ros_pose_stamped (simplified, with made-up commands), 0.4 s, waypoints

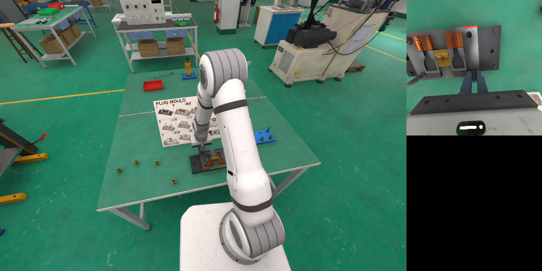R 499 114 875, 1 0 -100, -13 99 0, 11. Base. Camera 1 144 1602, 64 -5 -76, -8 -100 0
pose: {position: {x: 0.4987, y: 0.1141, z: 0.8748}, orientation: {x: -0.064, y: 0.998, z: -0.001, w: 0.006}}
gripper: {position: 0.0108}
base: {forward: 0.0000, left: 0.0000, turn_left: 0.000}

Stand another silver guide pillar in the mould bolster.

pose: {position: {x: 0.4988, y: 0.1141, z: 0.8742}, orientation: {x: -0.065, y: 0.998, z: -0.001, w: 0.005}}
gripper: {position: 0.0261}
base: {forward: 0.0001, left: 0.0000, turn_left: 0.000}
